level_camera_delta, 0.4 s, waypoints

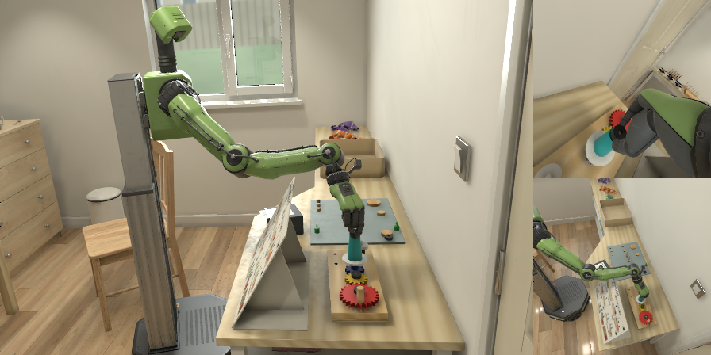R 210 569 1152, 3 100 -3, 26 -4 -97, 13, tips 15 27 124, 15 64 125, 7 45 63, -10 42 56. Base. Camera 737, -2 32 95, 100 6 0

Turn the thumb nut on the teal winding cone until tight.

R500499500500500500502t486500500i513500500m500500503r500499503 B500500500
